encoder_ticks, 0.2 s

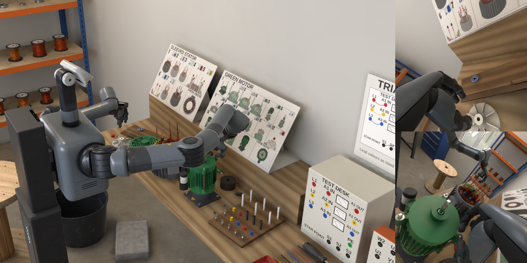R joints 85 49 -75 71 130 -77 -72, 619 -101 183, 0 -1 -100, -29 96 -1, 5, tips 17 31 108, 25 61 109, 6 43 70, -13 42 62. L joints -15 55 13 124 27 -86 60, 453 505 120, 0 0 -100, -70 -72 1, 36, tips 17 -20 123, 26 -73 125, 6 -73 125, -13 -40 67. Torso joints 610. Base. Camera -402 -1595 1292, 46 74 -48, 85 -53 0
3012,2608,1198,2859,3522,1173,1228,5,17,31,108,25,61,109,6,43,70,-13,42,62,1874,2674,2193,3456,2359,1070,2726,36,17,-20,123,26,-73,125,6,-73,125,-13,-40,67,610,0,0,2048

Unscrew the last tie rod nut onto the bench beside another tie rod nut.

3038,2726,1117,3048,3472,1417,1529,5,17,31,108,25,60,109,6,44,74,-13,41,66,1874,2674,2193,3455,2359,1071,2726,36,17,-20,124,26,-72,125,6,-73,125,-13,-40,66,610,0,0,2048
